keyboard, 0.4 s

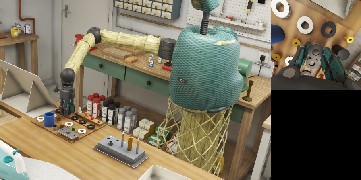R -325 991 1908, 0 100 1, 48 0 88, 44. Camera 1042, 4 39 92, 100 -9 0

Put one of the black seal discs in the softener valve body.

> r11 x3
